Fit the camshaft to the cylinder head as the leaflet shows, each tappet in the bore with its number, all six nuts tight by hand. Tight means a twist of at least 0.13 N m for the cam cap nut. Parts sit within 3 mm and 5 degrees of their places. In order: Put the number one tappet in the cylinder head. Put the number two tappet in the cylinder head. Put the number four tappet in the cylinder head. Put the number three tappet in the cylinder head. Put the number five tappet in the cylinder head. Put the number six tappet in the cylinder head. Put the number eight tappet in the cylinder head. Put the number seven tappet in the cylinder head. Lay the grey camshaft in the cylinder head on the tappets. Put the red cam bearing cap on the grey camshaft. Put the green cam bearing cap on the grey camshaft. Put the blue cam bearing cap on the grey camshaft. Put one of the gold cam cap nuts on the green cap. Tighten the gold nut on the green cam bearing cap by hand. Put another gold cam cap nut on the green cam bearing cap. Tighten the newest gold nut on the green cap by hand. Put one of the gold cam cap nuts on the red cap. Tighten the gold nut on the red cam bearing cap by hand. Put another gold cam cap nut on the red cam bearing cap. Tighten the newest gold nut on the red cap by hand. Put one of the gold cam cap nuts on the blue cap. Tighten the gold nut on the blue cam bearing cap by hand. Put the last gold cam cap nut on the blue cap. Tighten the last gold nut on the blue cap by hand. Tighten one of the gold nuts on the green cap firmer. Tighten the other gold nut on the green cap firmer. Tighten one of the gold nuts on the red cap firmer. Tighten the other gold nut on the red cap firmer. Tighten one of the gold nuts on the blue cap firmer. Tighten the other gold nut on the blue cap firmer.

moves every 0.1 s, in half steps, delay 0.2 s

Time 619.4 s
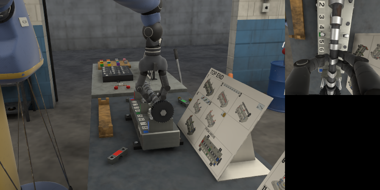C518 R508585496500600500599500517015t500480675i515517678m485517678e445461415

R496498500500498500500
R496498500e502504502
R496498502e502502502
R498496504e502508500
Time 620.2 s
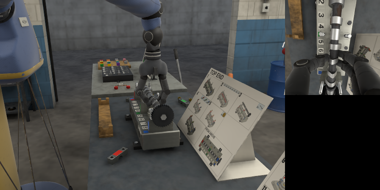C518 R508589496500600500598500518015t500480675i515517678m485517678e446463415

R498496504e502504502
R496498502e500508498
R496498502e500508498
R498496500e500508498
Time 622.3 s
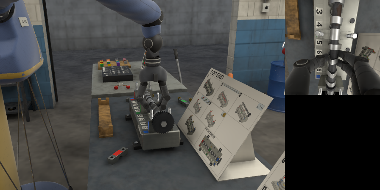C518 R508595496500600500598500518014t500480675i515517677m485517677e447466416

hold
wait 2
R498496502t500515494i500489496m500488496
Rt500499500i500499500m500499500
Rt500499500i500502500m500502500
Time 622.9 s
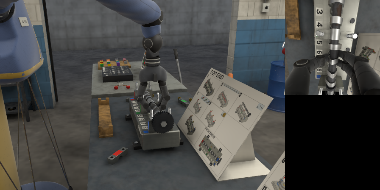C518 R508595496500600500598500518014t500480675i515517677m485517677e447466415

Rt500498500i500503500m500503500
Rt500497499i500503499m500503499
Rt500493500i500509500m500509500
Rt500492501i500510500m500510500
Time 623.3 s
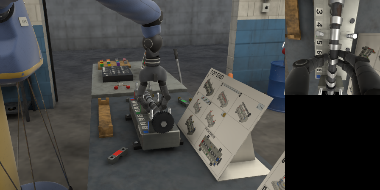C518 R508595496500600500598500518020t500477676i515520678m485520678e447466416

Rt500495501i500507500m500507500
Rm500503500
hold
R496490502
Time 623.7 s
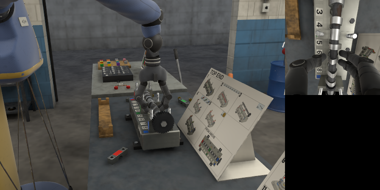C518 R508595496500600500598500518036t500470676i515529678m485529678e447466415

R496478500
R494452496500488500500t500491500i500509500m500509500
R488422492500470500500t500482500i500518500m500518500e476466485
R482420487500452500500t500475500i500525500m500525500e471462483
R475446479498434500500t500473500i500527500m500527500e469474477
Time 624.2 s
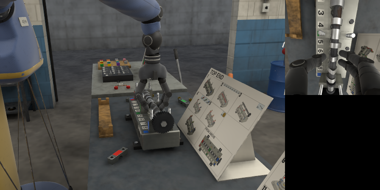C518 R507590495500600500598500521039t500469676i515530678m485530678e445465414

R473474475498422502500i500520500m500520500e473488477
R473490473498420502500t500489500e475494479
R475494473498420500500e473496477
R473492475500420500500e471496477
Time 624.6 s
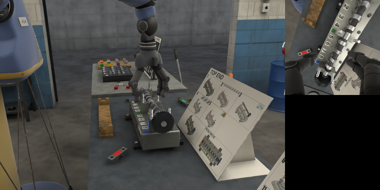C518 R503579491501600500579499562098t500439677i515559678m485559678e439458410

R471492475498420500500e473498479
R473492475498420500500e473498479
R473494477498420500500
R473494475500420500500
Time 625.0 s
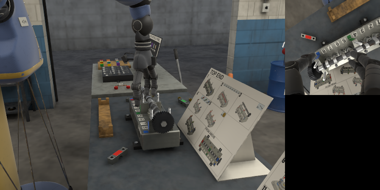C518 R498578485500600500531500595106t500435677i515563678m485563678e433457404

R473494475498420500500e469504475
R473494473498420500500e471500479
R473492475498420500500e471498481
R471492475498420500500
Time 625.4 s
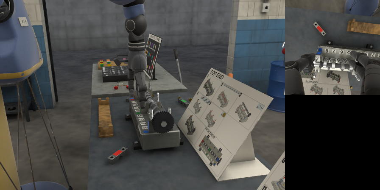C518 R493577479500600500472500596106t500435677i515563678m485563678e426457399

R471492475498420500500
R473494475498420500500
R475494475500420500500e467508479
R475494475500420500500e465504479
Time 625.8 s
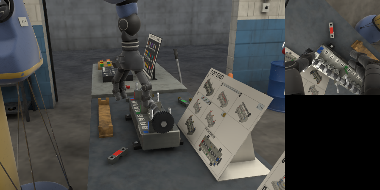C518 R487576473500600500423500564106t500435677i515563678m485563678e419457395

R473492475498420500500e465508477
R473492475498420500500e465516475
R471494475498420500500e465516477
R473494475498420500500e463514477
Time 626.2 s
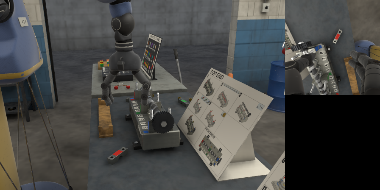C518 R482575467500600500401500510106t500435677i515563678m485563678e412459390

R473498475498420500500e463516477
R473504475498420500500e463520477
R475530477498428500500e473530481
R479572483500440500500e486534486
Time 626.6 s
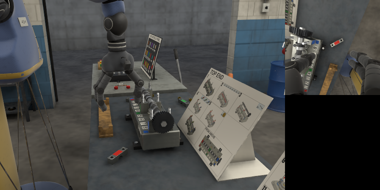C518 R477575461500600500412500453106t500435677i515563678m485563678e405462385

R486602488500458500500
R492612494500476500500
R494604498500490498500
R496588500e522524507
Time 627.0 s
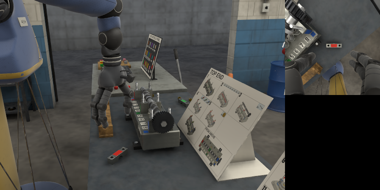C518 R473589457499600500441500419106t500435677i515563678m485563678e402467383

R496566500500500498500e516522506
R498544502e506532500
R496526502e496534494
Re494516494
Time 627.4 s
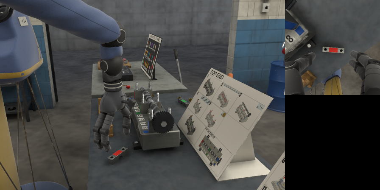C518 R473608456499600500445500416106t500435677i515563678m485563678e408472385

R498500502
hold
hold
R500508502e502518500
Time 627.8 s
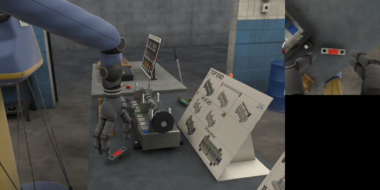C518 R472612456500600500445500416106t500435677i515563678m485563678e408476385

R502522500500502500500e502530498
R500532500e502536498
R500534500e500536498
R498526500e498530498
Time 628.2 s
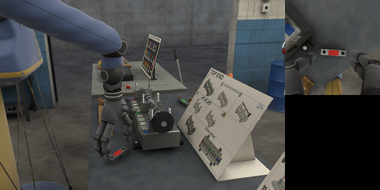C518 R473616456499600500445500417106t500435677i515563678m485563678e409478385

R498516502e494528496
R498506502e494516496
hold
hold
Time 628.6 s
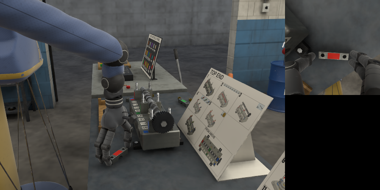C518 R473621456499600500445500417106t500435677i515563678m485563678e409484384

Rt500507500i500495500m500495500
Rt500515500i500488500m500487500
Ri500488500
Rt500507500i500488500m500488500
Rt500491500i500502500m500495500
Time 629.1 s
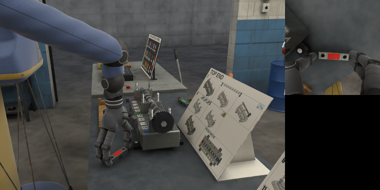C518 R473621456500600500445500417095t500441677i515559678m485559678e409485384

Rt500494500i500498500m500499500
Rt500503500i500494500m500496500
Rt500515499i500486499m500489499
Rt500517499i500485499m500487499
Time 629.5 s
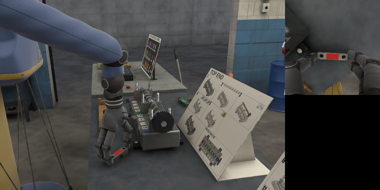C518 R473621456500600501445500417089t500441677i515555678m485549678e408485384

Rt500517499i500483499m500487499
R498494502t500517498i500480498m500491499
R498476504t500517498i500479498m500493499e490508494
R498454510498502498500i500478498m500497500e486510492
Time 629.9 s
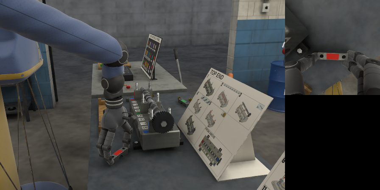C518 R473621456500600500445500417077t500446677i515553678m485537677e409485384

R497430526498506500500t500514498i500481498m500501500e494496496
R499416548500510500500t500511499i500483499m500504501e514482510
R502416574500516500500t500509499i500485499m500505501e539472523
R503428592500518502500t500507500i500485499m500505501e559464532
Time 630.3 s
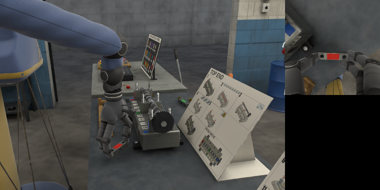C518 R473613458500600500443500418073t500448677i515554678m485532677e407485383

R503444604500520502500m500503500e577458548
R503454610500522502500t500509500i500482499m500499500e584462556
R503460610500524500500t500513499i500480498m500496499e582470560
R503464610502524500500t500516498i500478498m500494499e578474562
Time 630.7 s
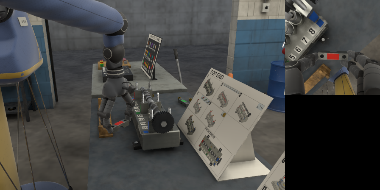C518 R474599476500600500433500426076t500447677i515554678m485537677e418478390

R505464610502524500500e578476568
R507464610502524500500i500480498m500498500e576474574
R511464612502522502500t500513499i500482498m500502500e574470578
R515464610500522502500t500511500i500484499m500504501e575462588
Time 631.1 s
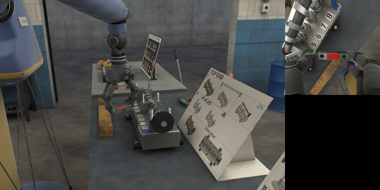C518 R475591499500600500420500439073t500447676i515554678m485533677e437471405

R521464609500524500500t500509500i500485499m500505501e569464588
R525464607502524500500t500508500e558466584
R529464605502524500500t500510499i500482498m500501500e553448592
R537464601502524500500t500513499i500480498m500497499e547448593
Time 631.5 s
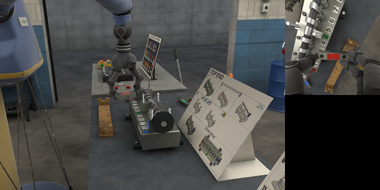C518 R479585522500600499411500454075t500447677i515554678m485535677e453462424

R547464599500522500500t500515498i500478498m500495499e545468591
R553466590500520500500e538484579
R552472578502518498500i500481498m500499500
R546482563502516498500t500512499i500482499m500502501
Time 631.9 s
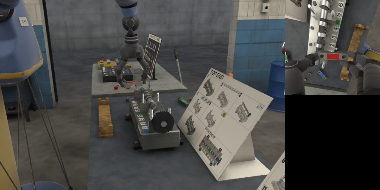C518 R487578543500600499404499470075t500447677i515554678m485534677e465453445

R531494545502512500500t500510500i500484499m500504501
R517504528t500508500i500485499
R506506512500502498500m500503500
Rt500509499i500481498m500501499
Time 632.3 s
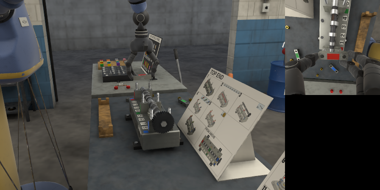C518 R497574557499600500402499482074t500448677i515554678m485534677e470452458

Rt500512499i500480498m500497499
Rt500514498i500479498m500495499
Rt500515498i500479498
R496502502500504500500
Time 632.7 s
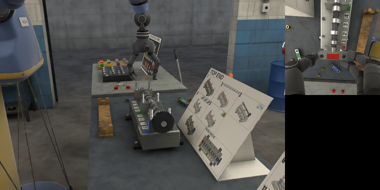C518 R498575559500600500401500483076t500447677i515554678m485536677e471452460

R494506502500506500500t500513499i500482498m500501500
R494508502t500510500i500483499m500503501
R496508502t500508500i500485499m500504501
R496508502t500507500m500504501
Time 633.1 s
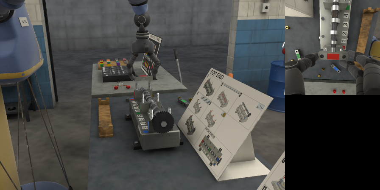C518 R498576559500600500401500485073t500448677i515554678m485532676e471453460

R496508502t500509499i500483499m500502500
R496508502t500511499i500481499m500499500
R498508502t500513499i500480498m500496499
R498508502500502498500t500514499
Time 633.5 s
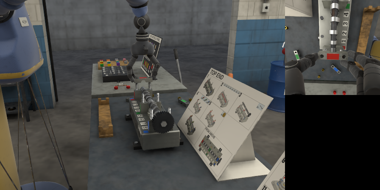C518 R497579559500600500401500485076t500447677i515554678m485536677e472455460

R498508502
R498508502t500513499i500482499m500499500
R498508502t500512499i500483499m500501500
R498508502t500511499i500484499
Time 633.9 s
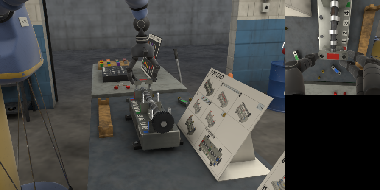C518 R497581559501600500401501486074t500447677i515553678m485533677e472456460

R498508502t500510499m500502500
R498508502
R496510502
R496510502i500482498
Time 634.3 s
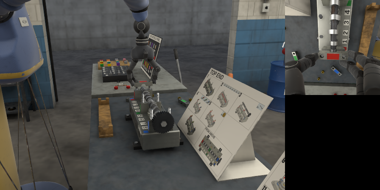C518 R497584559501600500401501486074t500447677i515554678m485533677e473458460

R498508502
R498506502t500511499i500481498m500499500
R498508502t500512499
R498508502
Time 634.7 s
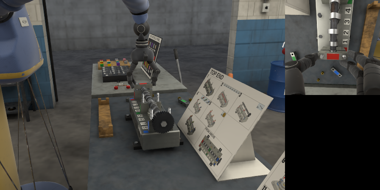C518 R497586559501600500401501486075t500447677i515554678m485534677e473460460

R498506502i500483498
R498502502
hold
Rt500510499i500484499m500501500
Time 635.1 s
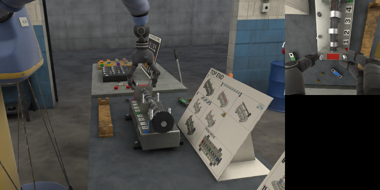C518 R497588559500600500401501486074t500447677i515554678m485534677e474461461

hold
R496500502t500507500i500488500
Rt500502500i500496500
Rt500499500i500501500
R498500502500500500500t500498500i500502500m500502500
Rt500497500i500503500m500503500
Rt500496500i500504500m500505500
Rt500491500i500510500m500519501
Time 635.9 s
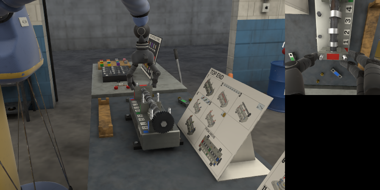C518 R497589559500600500401500486078t500445677i515556678m485535677e474461461

Rt500495500i500507500m500522501
Rt500498500i500502500
Ri500497500
R498494502t500498500i500499500m500507500
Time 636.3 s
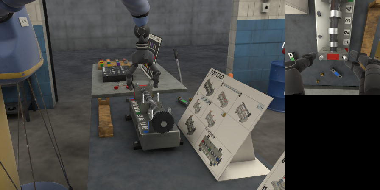C518 R497589559500600500401500486098t500438677i515563678m485553678e474461461

R498478502t500497500i500501500m500506500
R500458502500498500500
R506432506500492500500t500498500
R516416514498482500500e490448506
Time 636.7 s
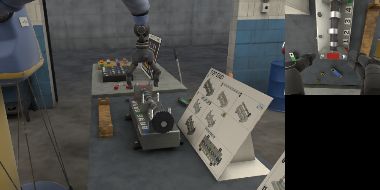C518 R497586559500600500401500486104t500436677i515562678m485562678e474461461

R537430527498462500500e499450532
R559456540498442500500e510468554
R575492548498430500500e518488566
R579518550500426500500e522502571
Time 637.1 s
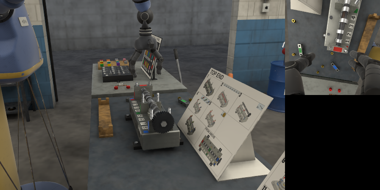C518 R503572563500600500406500466106t500435677i515563678m485563678e472451463

R579530550500426498500e522506575
R577532548500426498500
R575530548500426498500
R575530548500426498500
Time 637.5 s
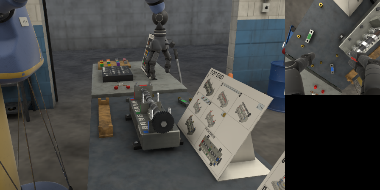C518 R521576573499600500437499422106t500435677i515563678m485563678e476449479

R577530550502426496500
R579534550502426496500
R575548546502430498500e513528598
R567562542500436498500e515552590
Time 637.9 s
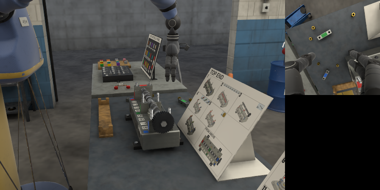C518 R537583583499600500487500401106t500435677i515563678m485563678e480451497

R551576533500450496500e518580566
R533590521500466496500e517596538
R518586509502482496500e515590518
R508572504502492496500e510574512
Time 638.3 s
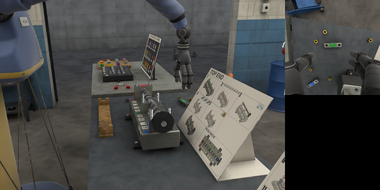C518 R551597591499600499529500404106t500435677i515563678m485563678e483460515

R500550502
R496534502500500498500
hold
R498504500
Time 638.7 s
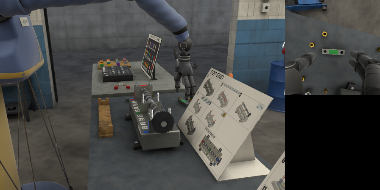C518 R553611592500600500535500406106t500435677i515563678m485563678e485474518

R498498500
hold
R498498502
R496510502
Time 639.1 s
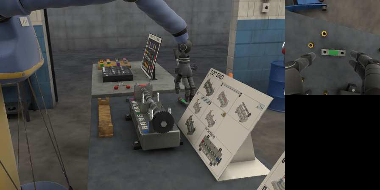C518 R552612592500600500535500406106t500435677i515563678m485563678e485476518

R496522502
R496532500
R496534500
R496530500
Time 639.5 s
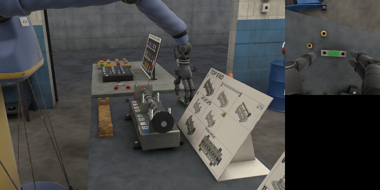C518 R552615592500600500535500406106t500435677i515563678m485563678e485477518

R496518502
R496508502
hold
hold
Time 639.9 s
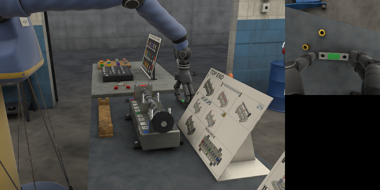C518 R552621592500600500535500406106t500435677i515563678m485563678e485482519

Rt500510500i500491500m500491500
Rt500513500i500488500m500487500
Rt500512500i500488500m500487500
Ri500501500m500495500
Rt500492500m500495500
